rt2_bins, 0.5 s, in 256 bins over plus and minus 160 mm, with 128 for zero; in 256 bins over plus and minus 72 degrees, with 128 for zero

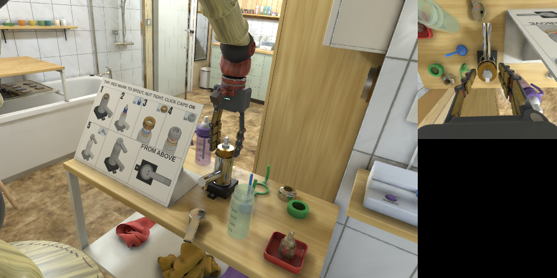R 583 266 151, 1 0 -100, -44 90 0, 59. Camera 141 -274 503, 52 74 -43, 84 -54 8

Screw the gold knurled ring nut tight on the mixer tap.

0 128 128 128 127 128 229 142
